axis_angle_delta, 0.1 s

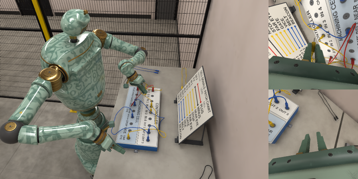R 479 -347 187, 68 18 -71, 66 -55 50, 22. L 446 71 209, 56 7 -83, -77 42 -48, 12. Base. Camera 743 -767 1024, -30 68 -67, 92 38 -2

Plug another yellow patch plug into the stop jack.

right position: 0.0 0.0 0.0
left position: -0.9 -3.4 0.1; rotation: 0.54 -0.08 -0.84 14.9; gripper: 0.0
base: 0.0 0.0 0.0
